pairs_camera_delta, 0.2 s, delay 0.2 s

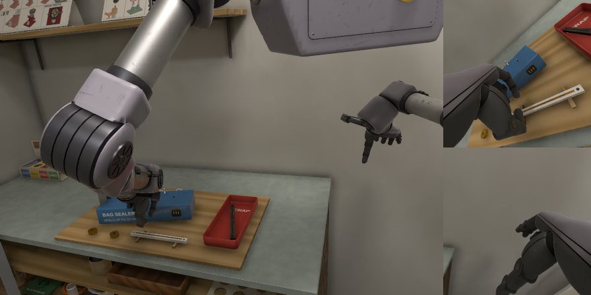R 470 5 1025, 10 76 64, 65 -54 54, 96, tips 15 -12 123, 26 105 124, 5 106 125, -16 106 122, -40 102 103. L -208 201 914, -2 90 43, -11 43 -90, 10, tips 15 -29 108, 22 -63 109, 5 -43 74, -11 -40 66, -27 -38 60. Base. Camera 570, -9 -94 -34

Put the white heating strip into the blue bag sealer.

R: position x=+0 y=+0 z=+0 rotation rx=+0.0 ry=+0.0 rz=+0.0 | L: position x=-4 y=+6 z=+1 rotation rx=+0.3 ry=-1.2 rz=+0.0 grip=+1 thumb thumb_x=+0 thumb_y=+1 thumb_z=+0 index index_x=+0 index_y=+0 index_z=+0 middle middle_x=+0 middle_y=+0 middle_z=-1 ring ring_x=+0 ring_y=+0 ring_z=-1 little little_x=+0 little_y=+0 little_z=+0 | base forward=+0 left=+0 turn_left=+0.0
